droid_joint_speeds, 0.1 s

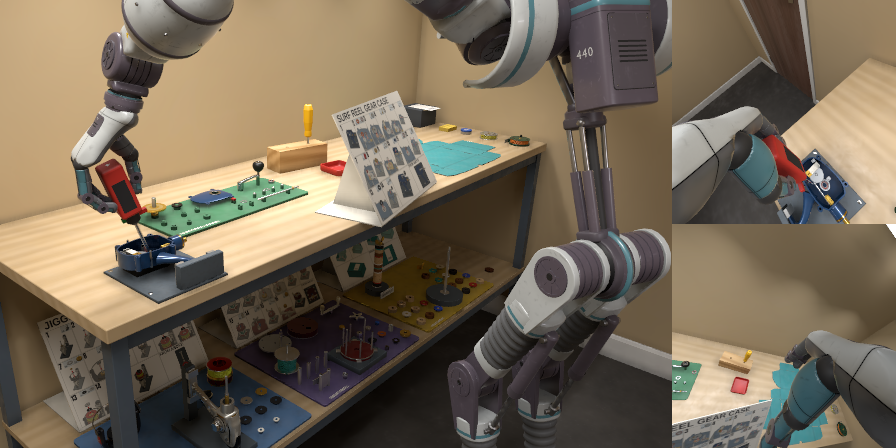R joints 119 21 -63 112 70 -114 81, 597 68 567, 0 0 -100, 100 0 0, 119, tips 21 -14 152, 30 130 154, 6 130 155. L joints 59 123 -79 103 91 -46 92, 257 852 189, 15 -33 -93, 17 -92 35, 36, tips 21 -29 153, 29 -84 154, 5 -86 154. Torso joints 500. Base. Camera -923 989 584, 83 -42 -37, -44 -90 3

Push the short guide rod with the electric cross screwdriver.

[0.00, 0.00, 0.00, 0.00, 0.00, 0.00, 0.00, 0.00, 0.000, 0.000, 0.000, 0.000, 0.000, 0.000, 0.000, 0.000, 0.000, -0.10, 0.02, 0.10, 0.10, -0.21, -0.06, 0.23, 0.82, 0.000, 0.000, 0.000, 0.000, 0.000, 0.000, 0.000, 0.000, 0.000, 0.000, 0.000, 0.000, 0.00]
